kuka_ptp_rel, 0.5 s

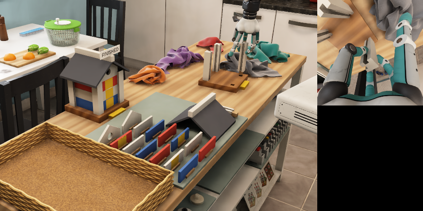R joints 25 37 86 0 53 135, 618 -261 152, 4 -2 -100, -94 -34 -3, 26, tips 0 -20 146, 94 -31 144, 12 17 146, -13 17 146, -100 -32 140. Torso joints 734. Base. Camera -343 1144 696, 66 -60 -45, -67 -74 1

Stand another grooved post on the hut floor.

PTP_REL {A1 0.02, A2 0.60, A3 0.11, A4 0.00, A5 -0.71, A6 -0.02}
GRIP(11.2)
